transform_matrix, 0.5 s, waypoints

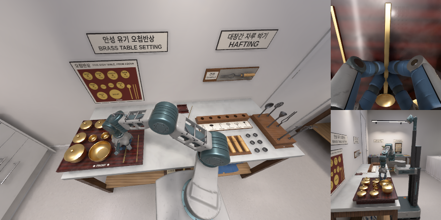R 377 382 83, 3 0 -100, 71 70 2, 10, tips 0 -14 156, 16 0 156, 0 15 157, -14 0 157. Base. Camera 20 156 782, 69 -6 -72, -9 -100 0
matrix: -0.699 0.714 0.033 0.377 0.715 0.699 -0.005 0.382 -0.027 0.020 -0.999 0.083; gripper: 0.010; thumb: 0.000 -0.014 0.156; index: 0.016 0.000 0.156; middle: 0.000 0.015 0.157; ring: -0.014 0.000 0.157
base: 0.000 0.000 0.000

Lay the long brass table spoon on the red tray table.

matrix: -0.699 0.714 0.033 0.377 0.714 0.700 -0.003 0.381 -0.025 0.021 -0.999 0.087; gripper: 0.041; thumb: 0.000 -0.030 0.157; index: 0.031 0.000 0.157; middle: 0.000 0.030 0.157; ring: -0.031 0.000 0.157
